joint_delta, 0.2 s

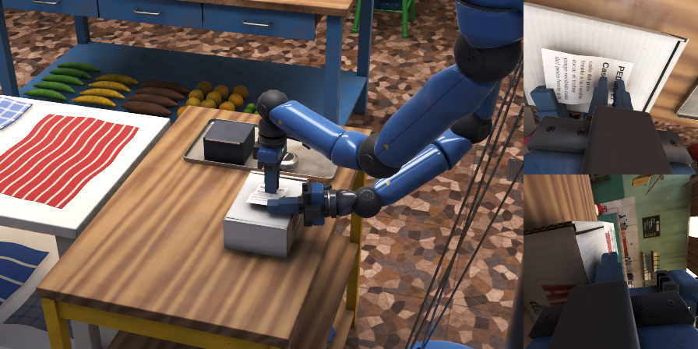R joints -43 -2 73 -117 -31 33, 521 55 102, 96 26 -6, 6 1 100, 0. L joints -28 29 68 -1 -97 29, 548 -33 101, 1 0 -100, 2 -100 0, 13. Torso joints 736. Base. Camera 64 1581 1184, 26 -81 -53, -96 -30 -1

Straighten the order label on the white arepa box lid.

R501500501500502499515 L500502483500516500500 B500500500
